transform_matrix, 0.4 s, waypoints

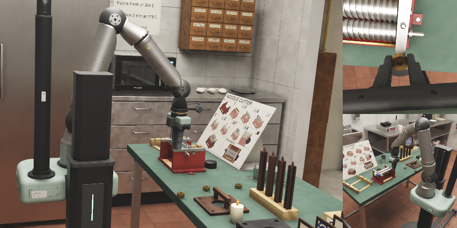R 18 -376 961, 0 0 -100, -99 -13 0, 23. Camera -1562 328 1407, 90 -38 -18, -38 -92 7
matrix: 0.129 -0.992 -0.002 0.018 -0.992 -0.129 0.002 -0.376 -0.002 0.002 -1.000 0.961; gripper: 0.023

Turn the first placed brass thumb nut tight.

matrix: 0.774 -0.633 0.001 0.018 -0.633 -0.774 0.001 -0.376 0.000 -0.002 -1.000 0.961; gripper: 0.035
